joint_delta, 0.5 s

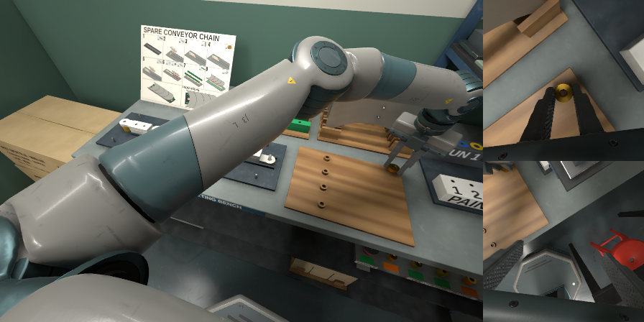R joints 129 53 -90 125 -58 106 -73, 420 -283 312, 7 -10 -99, -54 -84 4, 128. L joints 99 -19 -114 45 -69 71 38, 697 -212 38, 13 -5 -99, -38 -92 0, 29. Torso joints 549. Base. Head 26 48. Camera 127 31 513, 60 29 -74, 43 -90 0

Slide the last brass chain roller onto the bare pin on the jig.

R500499500500500500500500 L577624514715502476515471 B500500500
